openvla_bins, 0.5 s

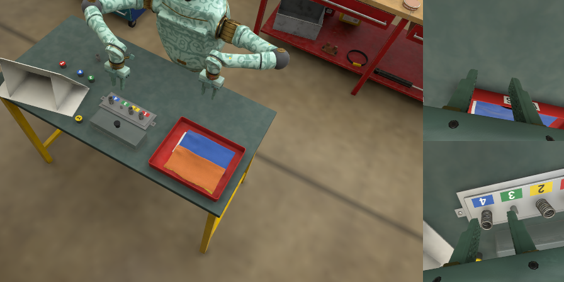R -454 -271 1644, -16 64 75, 88 44 -18, 38. L -16 -227 1651, -17 62 77, 89 44 -16, 44. Base. Camera 2271, 9 -51 -85

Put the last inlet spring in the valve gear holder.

91 75 154 128 128 128 95 128 128 128 128 128 128 102 128 128 128
